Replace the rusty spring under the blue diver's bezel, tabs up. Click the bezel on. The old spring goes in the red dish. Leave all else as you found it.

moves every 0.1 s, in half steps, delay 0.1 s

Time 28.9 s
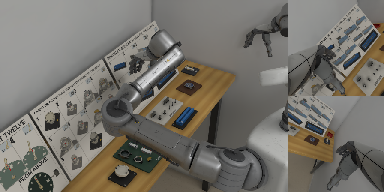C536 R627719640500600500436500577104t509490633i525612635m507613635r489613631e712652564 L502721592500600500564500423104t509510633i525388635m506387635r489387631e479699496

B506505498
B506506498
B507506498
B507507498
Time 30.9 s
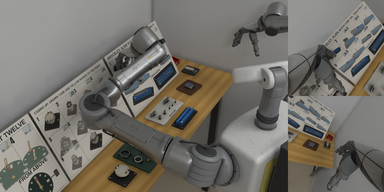C536 R614719642500600500439500579104t509490633i525612635m507613635r489613631e696652564 L487721598500600500562500421104t509510633i525388635m506387635r489387631e460699504

B503503499
hold
B501501500
hold
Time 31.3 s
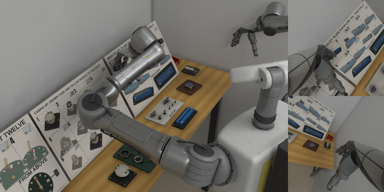C536 R613719642500600500439500579104t509490633i525612635m507613635r489613631e694652564 L486721599500600500561500421104t509510633i525388635m506387635r489387631e458699505

hold
B501501499
hold
B502501499
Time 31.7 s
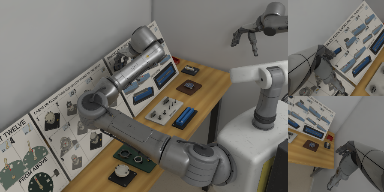C536 R613718642500600500439500579104t509490633i525612635m507613635r489613631e694652564 L486720599500600500561500421104t509510633i525388635m506387635r489387631e458699505

B502502500
B503503499
B503503499
B503503499
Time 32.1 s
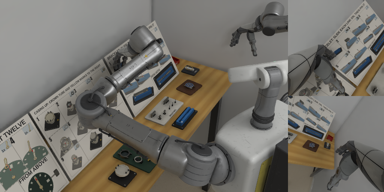C536 R612718642500600500439500579104t509490633i525612635m507613635r489613631e693652564 L485721599500600500561500421104t509510633i525388635m506387635r489387631e457699505

B503503499
B504503499
B504503499
B504504499
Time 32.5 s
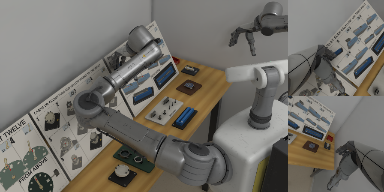C536 R611718643500600500439500579104t509490633i525612635m507613635r489613631e691652564 L483721600500600500561500421104t509510633i525388635m506387635r489387631e455699506

B504504498
B504504498
B503503499
B503503499
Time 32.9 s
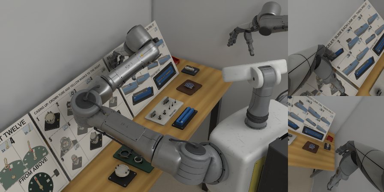C536 R609718643500600500440500580104t509490633i525612635m507613635r489613631e689652564 L481721601500600500560500420104t509510633i525388635m506387635r489388631e453699507

B503503499
B503503499
Lr500498500 B503503499
B503502499
